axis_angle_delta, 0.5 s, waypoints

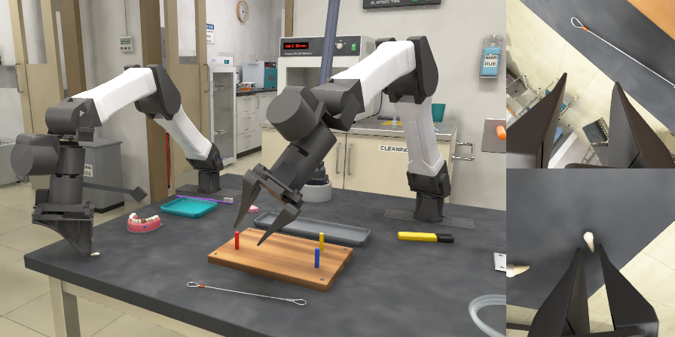R 548 -294 14, 20 -1 -98, 72 68 14, 17. L 519 30 94, 48 -44 -75, -4 85 -52, 44. Camera 1102 282 348, -90 -38 -23, -39 92 0

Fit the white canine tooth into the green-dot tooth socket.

right position: -0.1 0.5 0.0; rotation: 0.15 0.95 0.26 0.4
left position: 0.0 0.0 0.0
